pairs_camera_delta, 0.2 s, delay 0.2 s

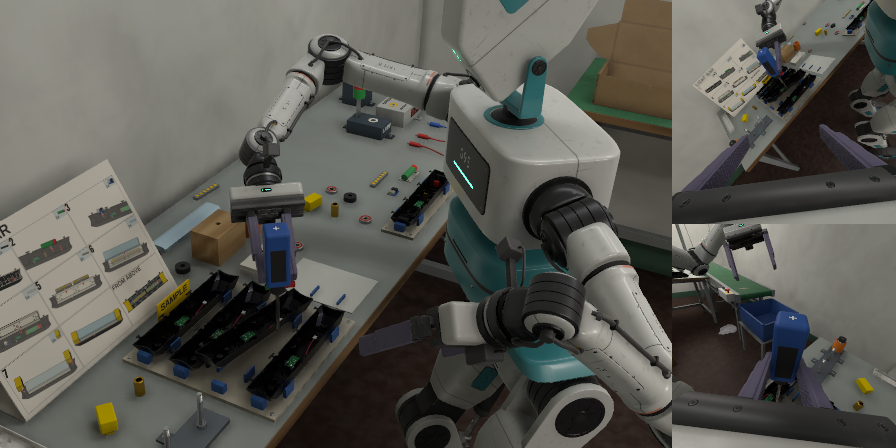R -99 82 1413, 17 85 -49, -98 9 -18, 42. L 99 164 1127, -55 29 79, 83 10 54, 128. Base. Camera 1009, 3 -85 -52

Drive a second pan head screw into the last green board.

R: position x=-19 y=-59 z=+80 rotation rx=-1.1 ry=+1.9 rz=+1.0 grip=-10 | L: position x=+0 y=+0 z=+1 rotation rx=-0.1 ry=+0.0 rz=+0.0 | base forward=+0 left=+0 turn_left=+0.0
